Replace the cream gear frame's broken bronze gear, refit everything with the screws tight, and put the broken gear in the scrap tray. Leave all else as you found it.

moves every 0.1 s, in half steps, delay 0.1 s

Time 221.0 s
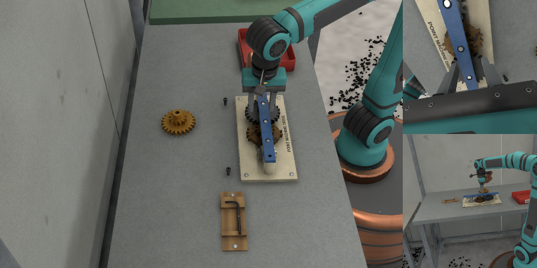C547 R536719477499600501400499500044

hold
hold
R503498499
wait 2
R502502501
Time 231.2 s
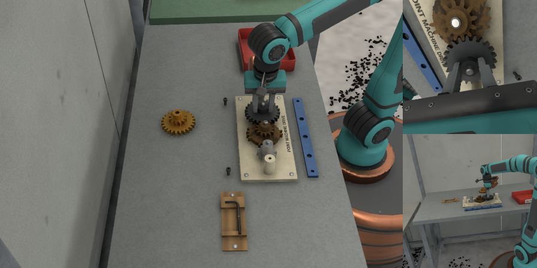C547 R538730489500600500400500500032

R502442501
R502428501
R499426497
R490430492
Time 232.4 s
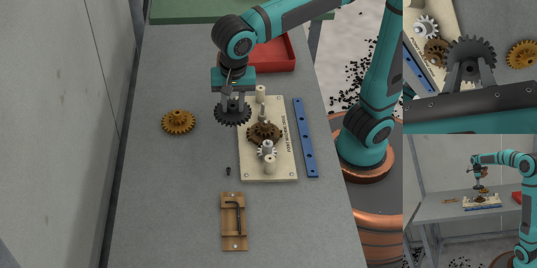C547 R513713470500600500400500500032

R440540457
R469560477
R488570492
R498574499
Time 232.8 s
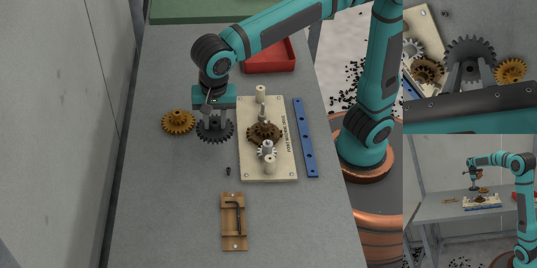C547 R502723463500600500400500500032

R503562503
R503544503
R503524503
R504508501
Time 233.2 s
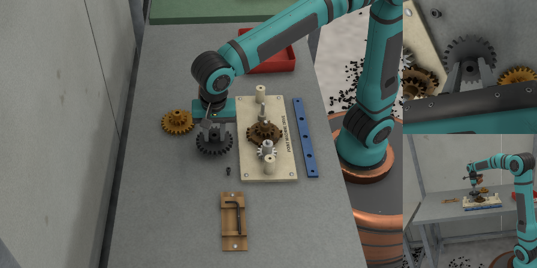C547 R502732463500600500400500500032

hold
R502494501
hold
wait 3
R503492503
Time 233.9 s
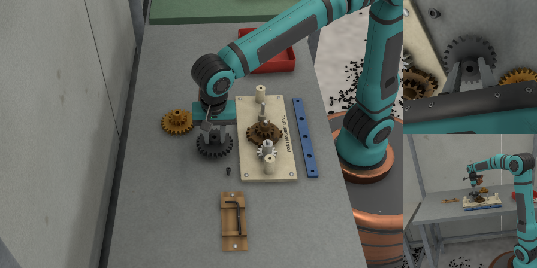C547 R502733463500600500400500500032

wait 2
R501496503
R501502503
R501510503
R503516503
R504518501
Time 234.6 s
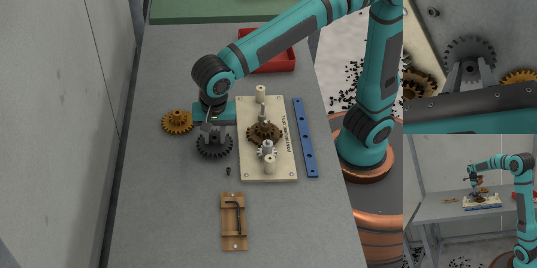C547 R502734463500600500400500500032

R504514501
R502508501
hold
R501496503
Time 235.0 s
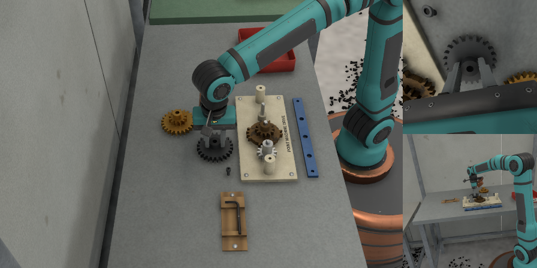C547 R502738463500600500400500500032

hold
hold
R502498501499500502538
hold
hold
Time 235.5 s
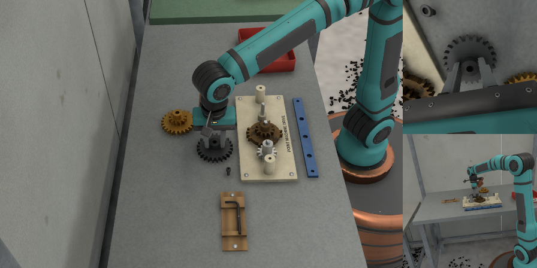C547 R502738463500600500400500500042

hold
hold
hold
R501494503
R501488503
